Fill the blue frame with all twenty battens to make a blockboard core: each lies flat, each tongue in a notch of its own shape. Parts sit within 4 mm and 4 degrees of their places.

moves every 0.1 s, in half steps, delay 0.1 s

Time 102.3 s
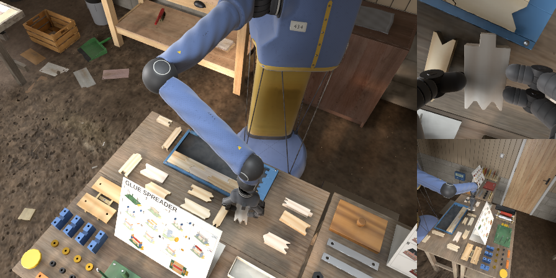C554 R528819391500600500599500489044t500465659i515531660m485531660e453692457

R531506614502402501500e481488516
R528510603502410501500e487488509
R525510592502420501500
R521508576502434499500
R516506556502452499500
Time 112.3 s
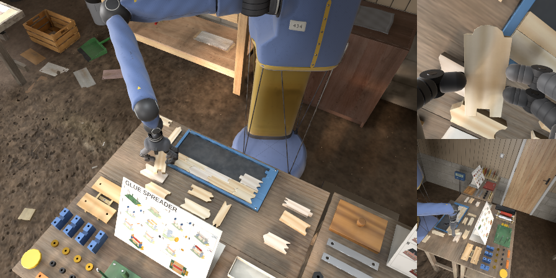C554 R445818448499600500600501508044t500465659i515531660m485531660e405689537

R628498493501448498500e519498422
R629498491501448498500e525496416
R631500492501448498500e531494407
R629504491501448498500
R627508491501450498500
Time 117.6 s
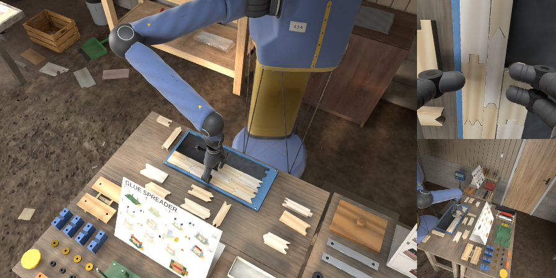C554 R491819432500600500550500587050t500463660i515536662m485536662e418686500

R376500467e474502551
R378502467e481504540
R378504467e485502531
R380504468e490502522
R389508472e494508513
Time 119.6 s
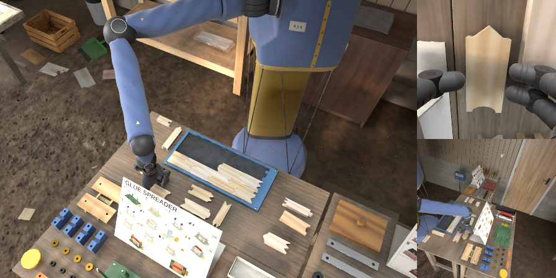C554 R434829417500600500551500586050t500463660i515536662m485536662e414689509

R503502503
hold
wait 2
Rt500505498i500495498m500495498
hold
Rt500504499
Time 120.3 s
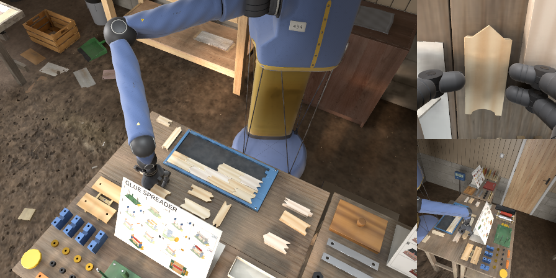C554 R434830417500600500551500586045t500465659i515533661m485533661e414689509

Rt500498501i500499499m500499499
Rt500501500i500497498m500497498
Rt500503499i500495498m500495498
Rt500505498i500495498m500495498
hold
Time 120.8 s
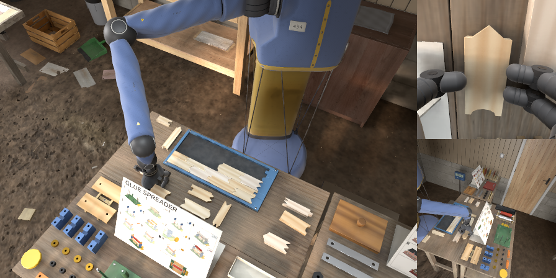C554 R434830417500600500551500586044t500465660i515532660m485532660e414689509

Rt500506498
Ri500495499m500495499
R502494501
R501490502
R501482502
R501474502
R505468503
R511464507
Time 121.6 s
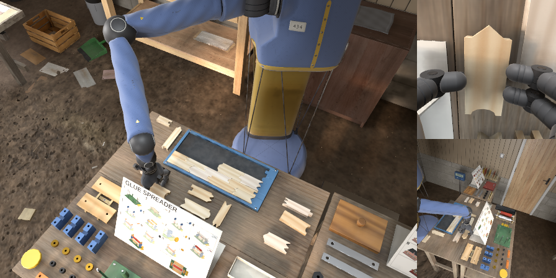C554 R434826417500600500551500586044t500465660i515532660m485532660e413688511

R526464517
R551468534e493490517
R574474549e490492522
R592480564e492498521
R601488571500498500500e496502514
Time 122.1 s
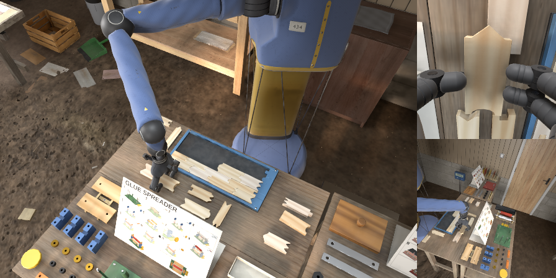C554 R447818426499600499551501586044t500465660i515532660m485532660e411686516

R605498570e498504506
R605506572
R605510572
R596510565
R585512560e508508479
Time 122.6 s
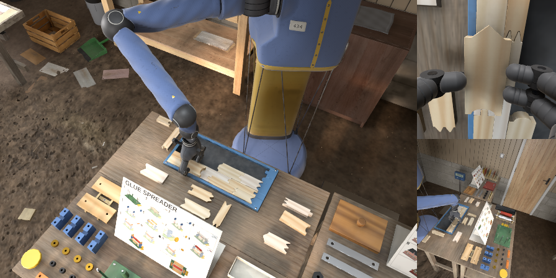C554 R478820446499600499550502586044t500465660i515532660m485532660e411688517

R571508550
R553504535
R533502523
R517500513
R509498506
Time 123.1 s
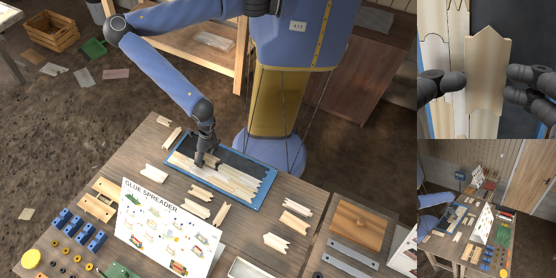C554 R490822455499600499550501586044t500465660i515532660m485532660e412689513

hold
hold
hold
R504500501
R504506501
R502512501
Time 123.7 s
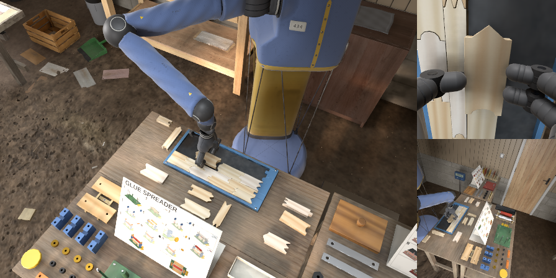C554 R491823455500600499550501586044t500465660i515532660m485532660e413689512

R501516502
R501518502
R504514501
R509506496
R510500492
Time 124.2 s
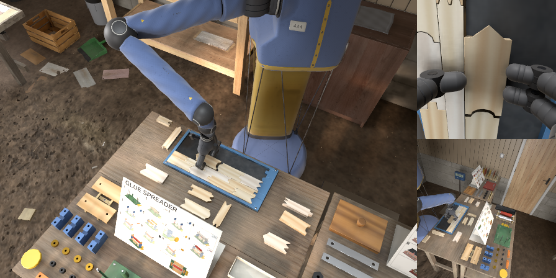C554 R491828455500600500550501586044t500465660i515532660m485532660e414691510

R510498494
R507498498
hold
hold
hold
Rt500504498i500496499m500496499
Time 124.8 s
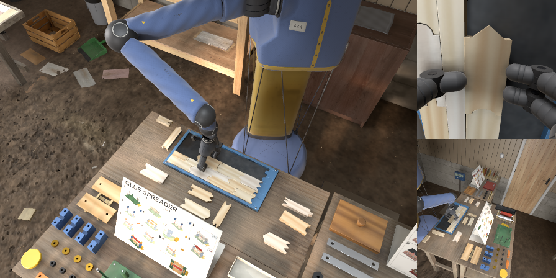C554 R493828454500600499550501586044t500465660i515531660m485532660e414691508

Rt500502500i500499500m500499500
Rt500499501i500501500m500501500
Rt500498504i500502500m500502500
Rt500498503
Rt500498502i500502500m500502500
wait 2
R502498501
R503490503t500497501
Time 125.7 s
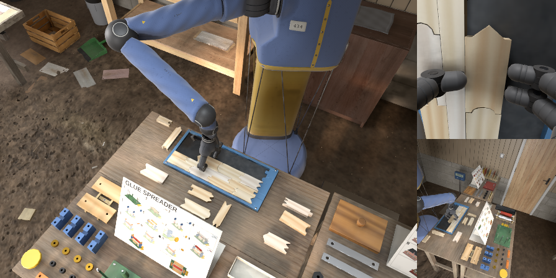C554 R493828454500600499550501586047t500465662i515534660m485534660e414691508

R501480502t500497500
R499470502500504500500t500500499i500502502m500502502e495482509
R494462500500512500500e492480512
R481464495502532501500t500501499
R465476493502552501500
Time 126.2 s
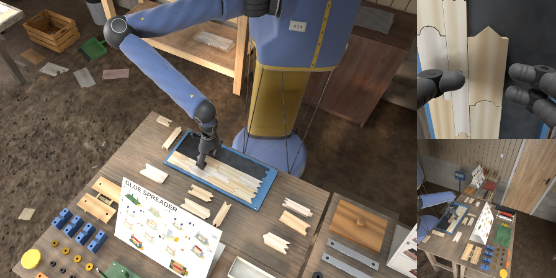C554 R491821453500600499557501582051t500463661i515536662m485536662e413688511

R451486489500572500500
R443494489500584500500
R439498488500588500500e486502538
R439498488499590502500e490498530
R440496486499590502500
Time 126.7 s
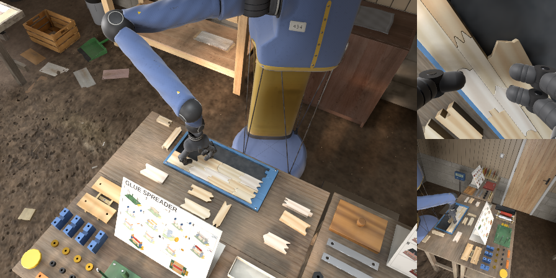C554 R478819450500600500595500530050t500463661i515536662m485536662e409688520

R440496486500590500500
R437496487500592500500
R439498488499590502500e492502523
R439498488499588502500e495500519
R440496486499590502500e494504521
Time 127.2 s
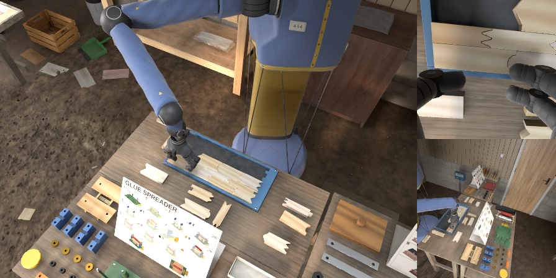C554 R460819446500600500584500445050t500463661i515536662m485536662e407689529

R439498488500590500500e494504515
R437500487500590500500
R439504488499588502500
R443508489499588502500
R447506488499578502500
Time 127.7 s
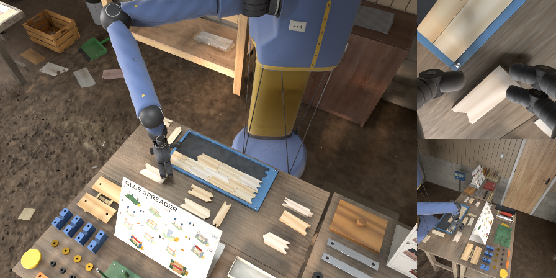C554 R440820442500600500503500400050t500463661i515536662m485536662e405691534

R455506490499566502500
R467504493499552502500e501502498
R476504498500536500500e501500498
R488500499500522500500e501502496
R496498501499510502500e501500498
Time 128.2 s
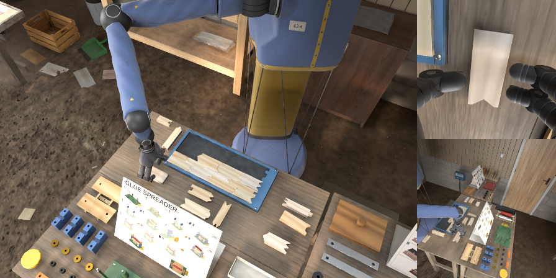C554 R430823439501600501453501412050t500463661i515536662m485536662e405691534

hold
R502494501
hold
hold
R501506502
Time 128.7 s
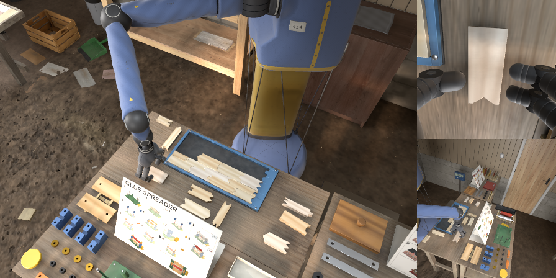C554 R429822439500600500451500413050t500463661i515536662m485536662e405691534

R503514503
R503520503
R504522501
R504520501
R501514502
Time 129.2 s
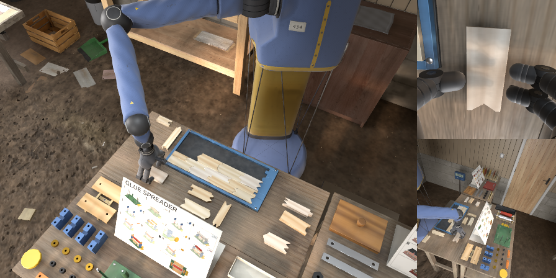C554 R430827439500600501451501413050t500463661i515536662m485536662e406692533

R501506502
R501502502
hold
hold
hold
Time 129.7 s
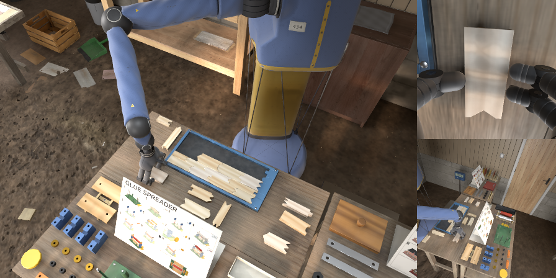C554 R429830439500600501451501413050t500463661i515536662m485536662e406693532

Rt500505498i500495498m500495498
hold
hold
R502496501t500499500i500501500m500501500
Rt500501499i500500501m500500501
hold
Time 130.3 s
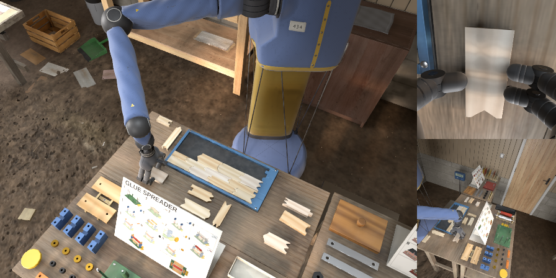C554 R429830439500600500451500413045t500465660i515533661m485533661e406693532

Rt500503498i500497498m500497498
hold
R501494502i500498498m500498498
R501490502i500498499m500498499
R504482501t500504498
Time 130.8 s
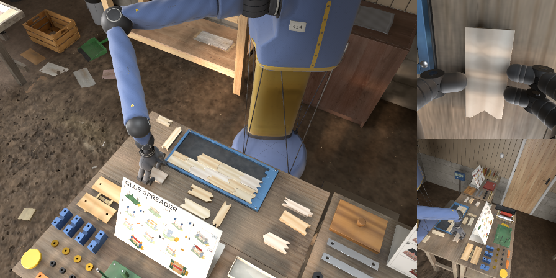C554 R429830439500600500451500413045t500466659i515533660m485533660e406693532

R504474501t500506498i500495499m500495499
R503468503500498500500
R505466505500492500500
R512466509500478500500t500507498i500494498m500494498
R519468515500458500500
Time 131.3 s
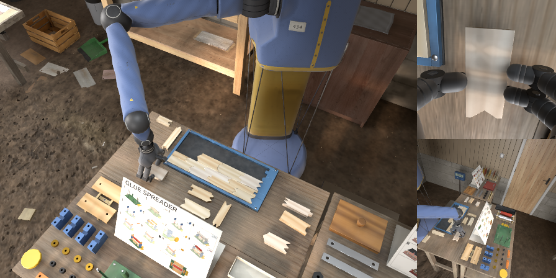C554 R431822440500600500458500409045t500466659i515533660m485533660e405691536

R527472522500438500500e496492514
R534480528500422500500e497492512
R537486531500414500500e497496512
R539494533502410501500
R539496533502410501500
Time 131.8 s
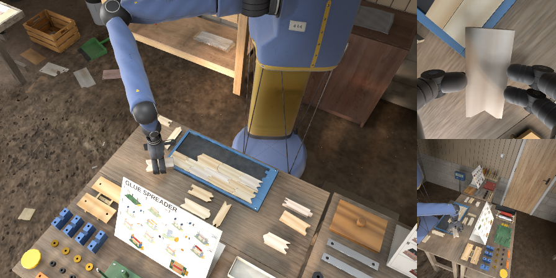C554 R439818447499600500531500405044t500466659i515533660m485533660e404690540

R539498531501410498500
R537496531501412498500
R539496533500410500500
R539498533500410500500e495496509
R539498531500410500500
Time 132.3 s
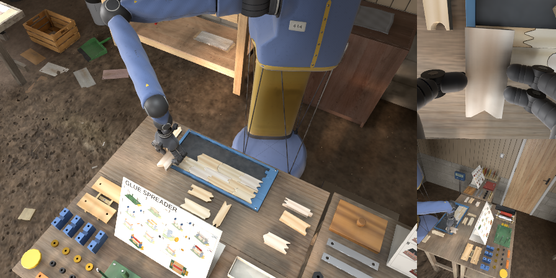C554 R449818456499600500593501463044t500466659i515533660m485533660e404690544

R540498529500410500500
R537500533501410498500
R537504533501412498500
R539508533500412500500
R535510530500416500500e499498498
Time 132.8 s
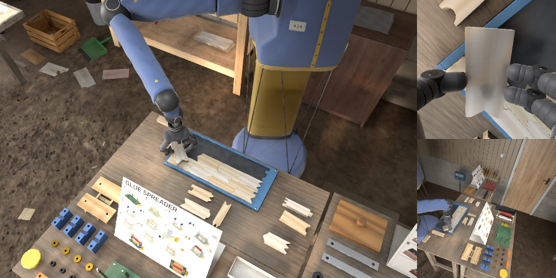C554 R460820464500600500588501548044t500466659i515533660m485533660e403691546

R530510527500428500500
R528506520501440498500
R520504518501456498500
R513502512500472500500
R509500506500486500500
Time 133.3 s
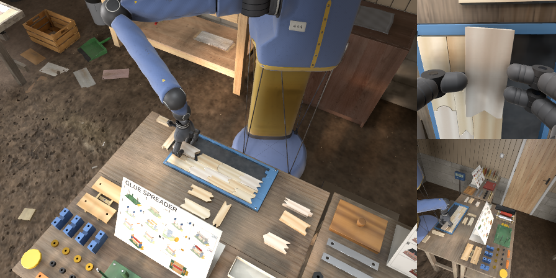C554 R465822469500600500554500584044t500466659i515533660m485533660e403691545

R503498503500494500500
hold
hold
hold
R502500501
R502502501
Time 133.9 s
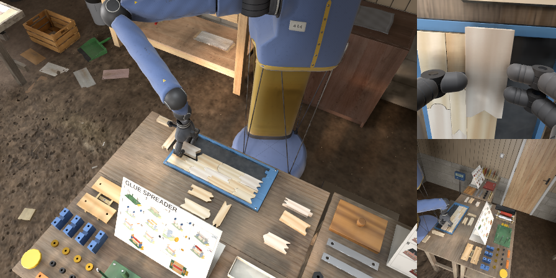C554 R466823469500600500550500586044t500466659i515533660m485533660e403691544

R501506502
R503508503
R504504499
R505500495
R510498494
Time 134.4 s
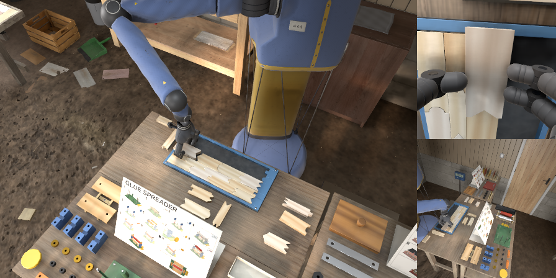C554 R466825469500600500550500586044t500466659i515533660m485533660e404692543

R514496495
R511496497
hold
R502500501
R501502502
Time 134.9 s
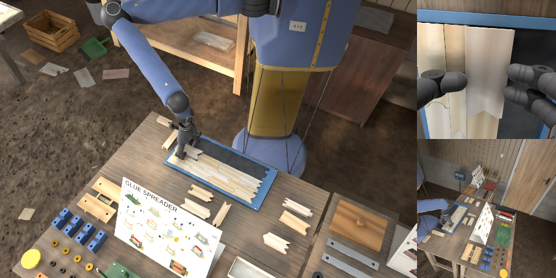C554 R468825468500600500550500586044t500466659i515533660m485533660e404692541

R501504502
R501506502
R501506502
R502506501
R502502501
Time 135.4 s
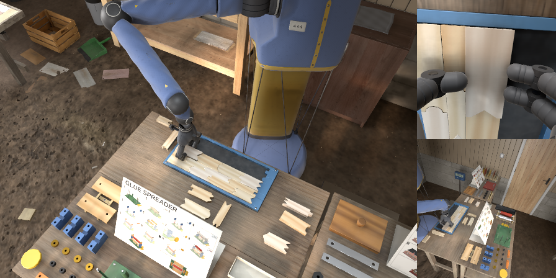C554 R468828468500600500550500586044t500466659i515533660m485533660e404692540

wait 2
Rt500504498i500497499m500497499
Rt500499500i500499500m500499500
Rt500498500i500502500m500502500
Rt500497500i500503502m500503502
R501498502t500496502
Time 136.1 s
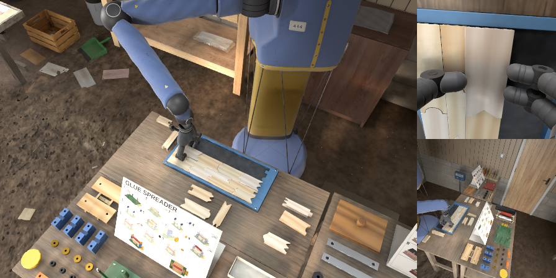C554 R468828468500600500550500586045t500465659i515533660m485533660e404692540

Rt500498501
hold
hold
R502488501t500506499i500496498m500496498
R502478501
R501468504499506502500i500496498m500496498
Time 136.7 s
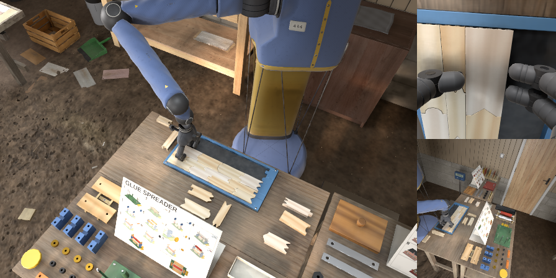C554 R468827468500600500550500586049t500463660i515535662m485535662e404692540

R495464511499514502500t500502499i500495499m500495499
R486468521500534500500t500503499i500499499m500499499
R475476531500558500500t500505498i500498499m500498499
R466488543500582500500t500501500i500499500m500499500
R460498549502596501500t500502500i500497500m500497500
